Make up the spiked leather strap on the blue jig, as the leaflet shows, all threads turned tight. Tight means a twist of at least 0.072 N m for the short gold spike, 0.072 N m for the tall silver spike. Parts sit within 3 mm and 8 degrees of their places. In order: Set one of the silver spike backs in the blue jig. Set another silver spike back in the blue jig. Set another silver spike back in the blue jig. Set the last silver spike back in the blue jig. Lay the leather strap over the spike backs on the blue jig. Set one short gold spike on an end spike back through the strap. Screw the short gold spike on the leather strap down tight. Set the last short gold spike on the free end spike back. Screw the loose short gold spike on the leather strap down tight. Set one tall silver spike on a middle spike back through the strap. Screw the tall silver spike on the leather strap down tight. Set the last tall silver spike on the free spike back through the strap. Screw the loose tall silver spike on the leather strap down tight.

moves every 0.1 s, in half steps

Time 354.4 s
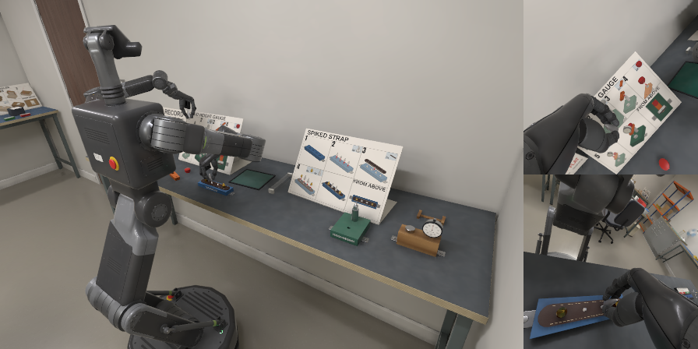C528 R430663561500600500406500465006t515535624i524555625m506558625r490543556l478541551e486605505 L402602621501600500422501437006t514465624i524446626m506442626r490457556l478458551e305567596

R500498498500476500500
R500498498500456500500
R500498498500440500500
R500498498500424500500
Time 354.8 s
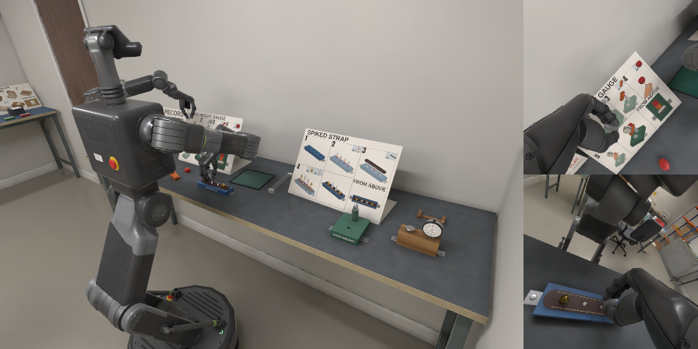C528 R430663561499600500422499438006t515535624i524555625m506558625r490543556l478541551e481604511 L402602621501600500422501437006t514465624i524446626m506442626r490457556l478458551e305567596

R500498498502412498500e448474561
R502498498502404498500
R502498498500402498500
R500496498500402500500
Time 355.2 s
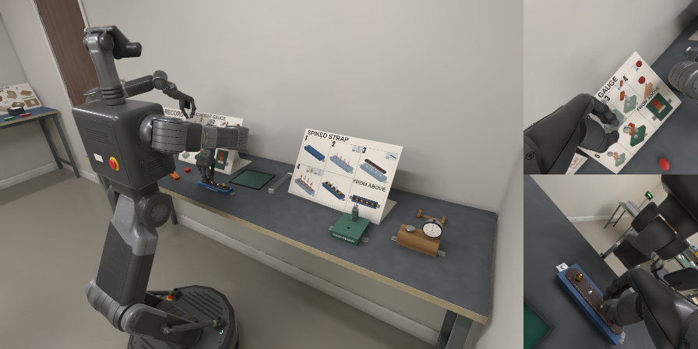C528 R430663562500600500474500403006t515535624i524555625m506558625r490543556l478541551e471600521 L402602622501600500422501437006t514465624i524446626m506442626r490457556l478458551e305568596

R500496498500406500500e456478534
R502498498500418500500
R502498498500432498500
R499498496500454500500
